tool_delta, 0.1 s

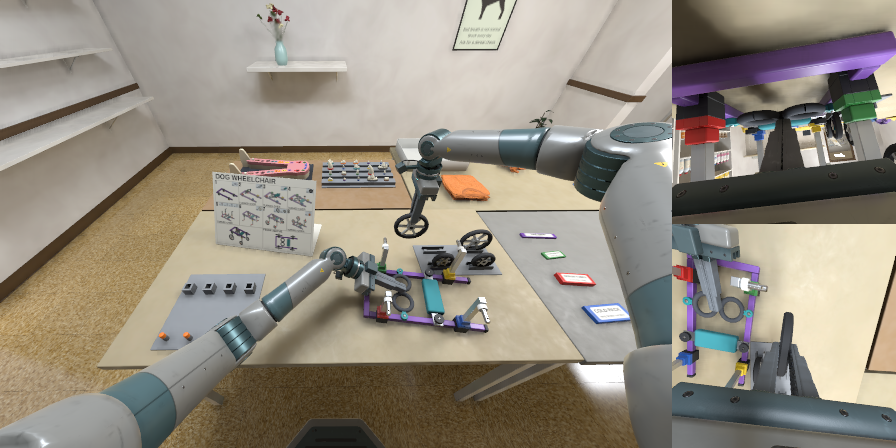R 270 513 586, 1 100 0, 7 0 100, 16. L 217 667 403, 88 46 -11, 12 -1 99, 0. Base. Head 0 43. Camera 711, 0 68 73, 100 0 0

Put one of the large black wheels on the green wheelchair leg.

R569487485500500505484 L505500502500502500505 B500500500
